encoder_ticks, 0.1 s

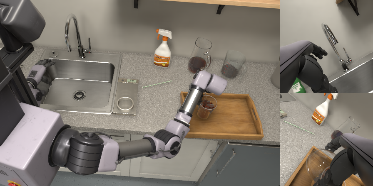R joints 43 40 73 51 -86 -25, 607 -530 170, 0 2 -100, 96 30 1, 90, tips 14 -4 124, 25 100 125, 5 102 125, -12 41 61, -27 38 55. L joints -7 -10 129 -4 -40 0, 515 244 156, 71 -5 -70, -70 -13 -70, 96, tips 15 12 123, 26 -105 124, 5 -106 125, -16 -106 122, -40 -102 103. Torso joints 518. Base. Camera -219 -440 1083, 62 16 -77, 29 -96 4
2534,2498,2875,2623,1073,1760,90,14,-4,124,25,100,125,5,102,125,-12,41,61,-27,38,55,1967,1933,3517,2005,1594,2050,96,15,12,123,26,-105,124,5,-106,125,-16,-106,122,-40,-102,103,518,0,0,2048

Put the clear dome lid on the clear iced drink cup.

2582,2503,2779,2587,1105,1741,76,15,0,125,26,97,126,5,101,125,-11,41,60,-27,39,55,1968,1932,3516,2005,1594,2050,96,15,12,123,26,-105,124,5,-106,125,-16,-106,122,-40,-102,103,518,0,0,2048
